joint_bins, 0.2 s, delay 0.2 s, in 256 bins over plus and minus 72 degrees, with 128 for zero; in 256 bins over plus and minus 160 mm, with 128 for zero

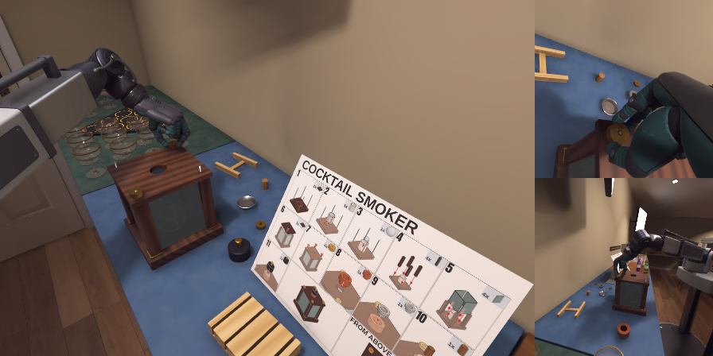R joints -27 97 123 -34 -84 71, 671 213 1080, 0 1 -100, 72 -70 -1, 20, tips 14 29 122, 24 64 123, 6 64 122, -8 28 67, -17 30 58. Torso joints 706. Base. Camera 251 -439 1457, 65 52 -56, 61 -79 -2

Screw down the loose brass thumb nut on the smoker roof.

129 128 153 132 111 152 15 128 129 127 128 128 128 128 128 128 128 128 128 128 128 128 128 128 128 128
